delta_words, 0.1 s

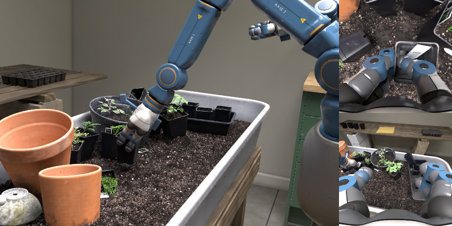R 288 49 1337, -93 31 21, 23 4 97, 78, tips 0 -51 116, 15 49 117, -15 49 117. L -95 356 1059, -52 86 3, 11 3 99, 0, tips 0 13 116, 15 -7 119, -15 -8 120. Camera 455, 1 25 97, 100 -6 0

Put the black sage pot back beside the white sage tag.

R right 0 open 1t500500500i500501500m500500500 L up 4 near 1 tipaway 0 open 1t500495497i500502499m500501499
